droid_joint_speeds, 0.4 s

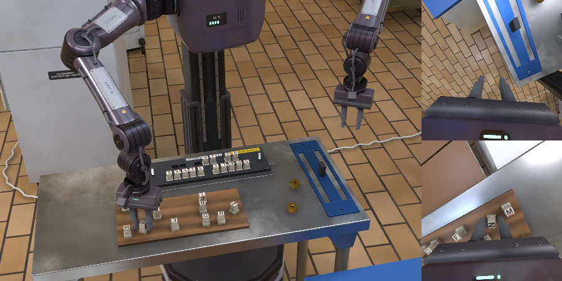R joints 83 54 -114 74 -59 4 -34, 503 -403 37, 0 0 -100, -57 -83 0, 28. L joints 102 63 -123 113 -67 -4 -85, 405 295 120, 0 0 -100, -68 -73 0, 34. Torso joints 877. Base. Camera 1735 -615 1118, -79 27 -55, 35 94 -4

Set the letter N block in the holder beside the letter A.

[0.00, -0.01, 0.00, -0.01, 0.00, 0.01, 0.00, 1.00, 0.00, 0.00, 0.00, 0.00, 0.00, 0.00, 0.00, 0.69, 0.000, 0.000, 0.000, 0.000]
